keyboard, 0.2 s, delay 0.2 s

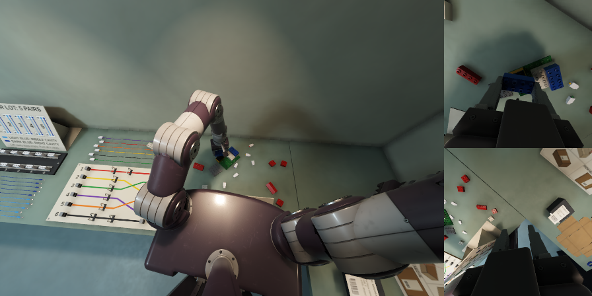R 468 523 90, 1 100 0, 75 -1 -66, 42. L -13 842 457, 0 100 0, 99 0 17, 62. Base. Head 12 60. Camera 926, 0 87 50, 100 0 0

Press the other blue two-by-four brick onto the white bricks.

L> d10 f1 s4 e14 x10
